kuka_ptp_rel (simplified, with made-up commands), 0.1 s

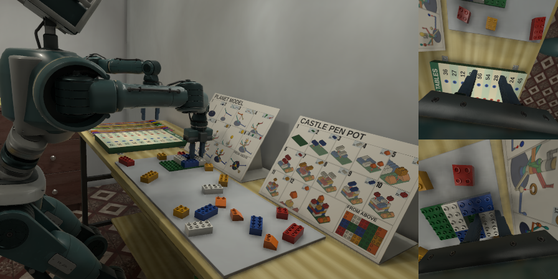R joints 90 3 -107 59 -81 75 -34, 547 -1 35, 0 1 -100, 100 -2 0, 30. L joints 99 52 -92 109 97 -93 -38, 433 217 163, 0 0 -100, -100 10 0, 48. Torso joints 307. Base. Camera -106 -1029 441, 55 80 -26, 83 -55 8

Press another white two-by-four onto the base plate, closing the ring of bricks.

R: GRIP(0.4)
